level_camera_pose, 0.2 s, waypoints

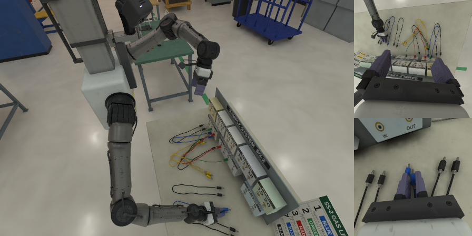R 163 999 220, 88 47 12, 13 0 -99, 15. L 63 509 641, -27 92 -29, -8 28 96, 94. Base. Camera 1033, -5 74 67, 100 6 0
R541750305588547512513500401015 L516627410473592471492528596094 B500500500

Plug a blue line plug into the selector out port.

R540744310587547513515500401000
